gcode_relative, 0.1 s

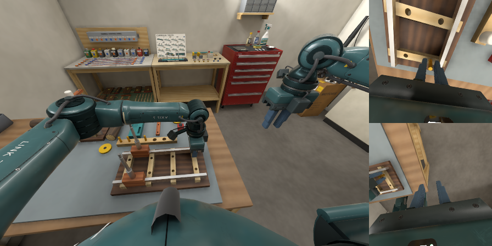R 378 -322 237, 0 0 -100, -2 -100 0, 30. L 406 -77 75, -1 -1 -100, 100 -1 -1, 19. Base. Camera 112 -8 511, 73 -7 -67, -10 -100 0

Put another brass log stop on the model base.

T2 G91 G1 X0.0 Y0.0 Z4.5
